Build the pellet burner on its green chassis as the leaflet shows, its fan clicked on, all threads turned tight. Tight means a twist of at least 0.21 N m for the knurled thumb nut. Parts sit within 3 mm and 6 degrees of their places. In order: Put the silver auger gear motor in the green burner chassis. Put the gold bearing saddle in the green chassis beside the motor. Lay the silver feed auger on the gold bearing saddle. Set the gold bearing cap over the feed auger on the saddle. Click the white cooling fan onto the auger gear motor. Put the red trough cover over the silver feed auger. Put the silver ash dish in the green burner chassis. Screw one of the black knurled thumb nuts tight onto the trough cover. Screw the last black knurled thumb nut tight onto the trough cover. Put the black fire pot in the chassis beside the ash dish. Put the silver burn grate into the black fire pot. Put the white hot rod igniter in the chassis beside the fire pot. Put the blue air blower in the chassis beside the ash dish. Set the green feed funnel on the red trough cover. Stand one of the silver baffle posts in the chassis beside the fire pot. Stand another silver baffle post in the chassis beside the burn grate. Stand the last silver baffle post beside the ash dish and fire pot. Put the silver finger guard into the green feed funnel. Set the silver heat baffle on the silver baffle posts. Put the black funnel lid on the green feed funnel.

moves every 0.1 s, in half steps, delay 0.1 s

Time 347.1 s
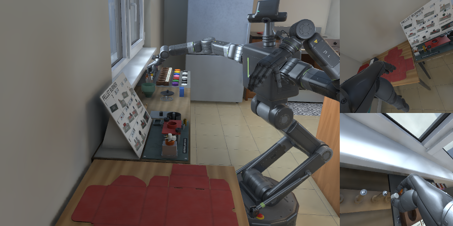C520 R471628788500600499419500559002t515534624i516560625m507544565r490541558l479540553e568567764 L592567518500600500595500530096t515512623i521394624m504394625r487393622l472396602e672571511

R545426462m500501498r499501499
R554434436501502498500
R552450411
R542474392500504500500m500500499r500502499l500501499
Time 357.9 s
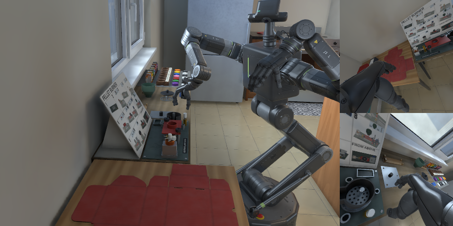C520 R520627637498600501424498565061t515511625i523588625m506586625r490540566l479539560e532544694 L592567518500600500595500530096t515512623i521394624m504394625r487393622l472396602e671571510

R475500650501470498500t500502500i500489500m500490500e523504677
R483502653500468500500t500502500i500495500m500495500e542526691
R488504656500466500500t500498500i500499500m500499500e570530699
R494502652500466500500t500504499i500499499m500498499e597530685
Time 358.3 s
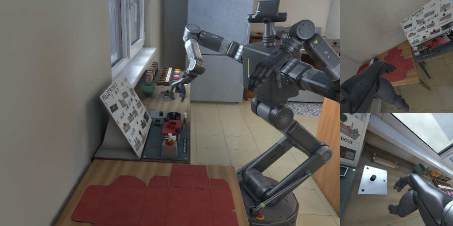C520 R515628667499600500412499547044t515517625i523577626m506576625r490540566l479539560e540547731 L592567518500600500595500530096t515512623i521394624m504394625r487393622l472396602e671571510

R499504649500466500500t500501500i500498500m500499500
R503500639500468500500t500503500i500498500m500498500
R509504628500472500500t500500501i500500501m500500501
R514504619500474500500i500499500
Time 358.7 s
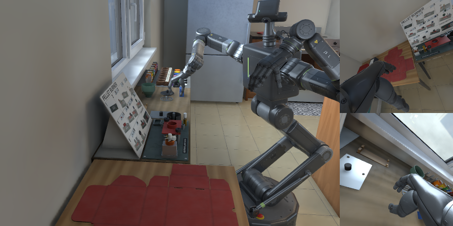C520 R515628695500600500403500526040t515519624i523575625m506574625r490540566l479539560e568559764 L593567518500600500595500530096t515512623i521394624m504394625r487393622l472396602e671571510

R518506623500474500500e681626580
R519504635501474498500e686610550
R525504647503474500500t500500499m500500499e678580523
R525502640502476501500e652556503
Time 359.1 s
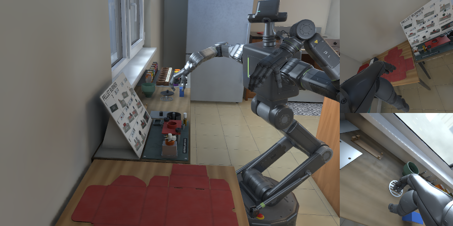C520 R519629720500600499400500509040t515519625i523574625m506575626r490540566l479539560e603581775 L593567518500600500595500530096t515512623i521394624m504394625r487393622l472396602e671571510

R524502620502482501500e613534494
R519502592501488498500e575520493
R510502556501492498500e539510494
R504502527
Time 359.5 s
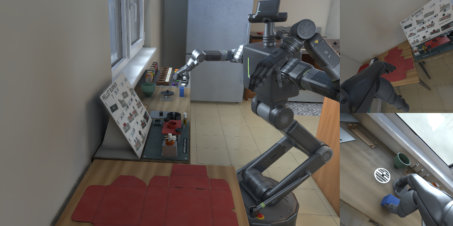C520 R524630742500600499400500497040t515519624i523574625m506574625r490540566l479539560e620586774 L593566518500600500595500530096t515512623i521394624m504394625r487393622l472396602e671571510

hold
hold
hold
hold
R497500497
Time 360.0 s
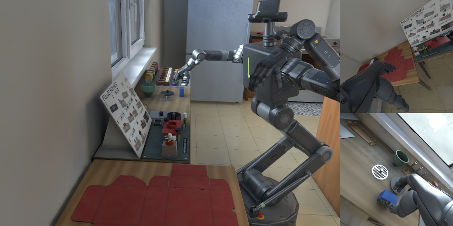C520 R524630744500600500400500496040t515519624i523574625m506575625r490540566l479539560e621586774 L593566518500600500595500530096t515512623i521394624m504394625r487393622l472396602e671571510

R497502495
hold
R497500497
hold
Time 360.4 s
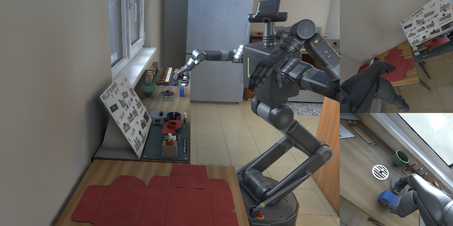C520 R524630743500600500400500496040t515519624i523574625m506575625r490540566l479539560e621586774 L593566518500600500595500530096t515512623i521394624m504394625r487393622l472396602e671571510

hold
R496514499500502500500
R496528499
R496538499500502500500
R497534500
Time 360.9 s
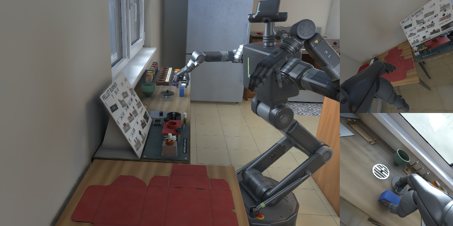C520 R524634743500600500400500497040t515519624i523574625m506575625r490540566l479539560e620586774 L593566518500600500595500530096t515512623i521394624m504394625r487393622l472396602e671571510

R500524500
hold
hold
hold
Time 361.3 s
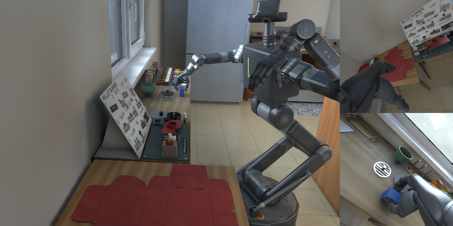C520 R524638743500600500400500497040t515519624i523574625m506575625r490540566l479539560e620585774 L593566518500600500595500530096t515512623i521394624m504394625r487393622l472396602e671571510

Rt500502500i500497500m500498500
R497500500t500504500i500495500m500496500
Rt500504500i500495500m500496500
Rt500504500i500495500m500496500
R498500499t500504500i500495500m500496500
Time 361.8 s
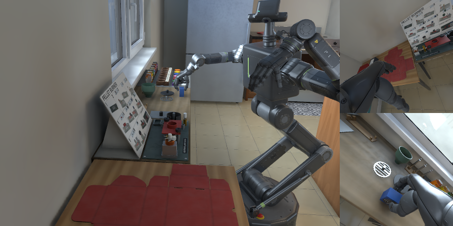C520 R523638743500600500400500498032t515522624i523569625m506571625r490540566l479539560e620585774 L593566518500600500595500530096t515512623i521394624m504394625r487393622l472396602e671571510

Ri500495500m500496500
Rt500499500i501500500m500496500
Ri500501500m500496500
Rt501506499i500496499m500499499
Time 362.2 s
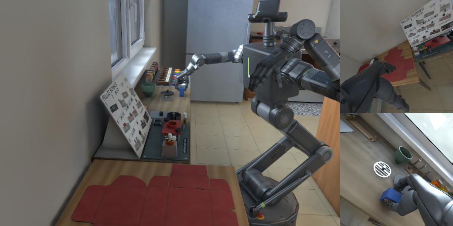C520 R524638743500600500400500498028t515523624i524566626m506567625r490540566l479539560e620585774 L593566518500600500595500530096t515512623i521394624m504394625r487393622l472396602e671571510

Rt501517496i499491498m500496498r500500498l501501498
Rt502526492i498487496m500492496r500500497
Rt502526492i498487496m500489496r500500497l501500497
Ri498486496r500500497l500500497
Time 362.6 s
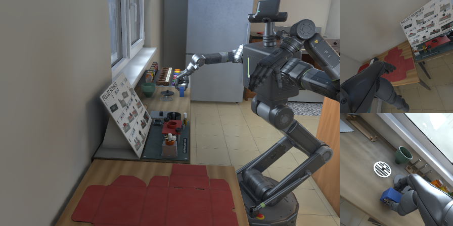C520 R524638743500600500400500497024t515526624i524565625m506566625r490540563l479539558e620585774 L593566518500600500595500530096t515512623i521394624m504394625r487393622l472396602e671571510

R498494499r500500497
R498476496r500500497l500500498e498504499
R495456488r500500497l501501498e490504499
R488448458
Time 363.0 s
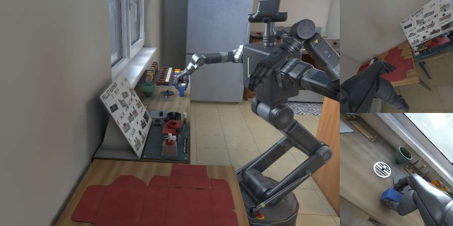C520 R524636743500600500400500498024t514526624i524565626m507566625r490540560l479539555e620586774 L593566518500600500595500530096t515512623i521394624m504394625r487393622l472396602e671571510

R478450427500502500500t504525492r500501498l500501498
R472466400
R468484389
R468496383501502498500r499501498l500501499
